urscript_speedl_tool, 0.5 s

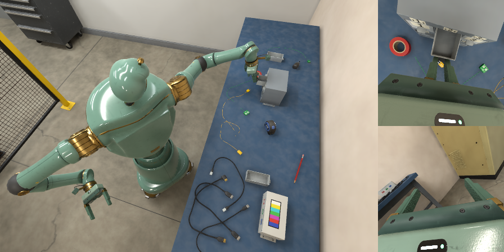R -511 1044 139, 57 7 -82, -78 36 -51, 110. L 354 906 861, 34 94 -10, -31 0 -95, 17. Base. Camera 1832, -5 86 51, 100 6 0

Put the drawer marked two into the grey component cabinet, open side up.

speedl(in_tool([0.000, 0.000, 0.000, 0.00, 0.00, 0.00]), a=5) # right
rq_move(0) # right
speedl(in_tool([0.084, 0.000, 0.034, -0.01, -0.01, 0.00]), a=5) # left
rq_move(255) # left
set_base([0.000, 0.000, 0.000])
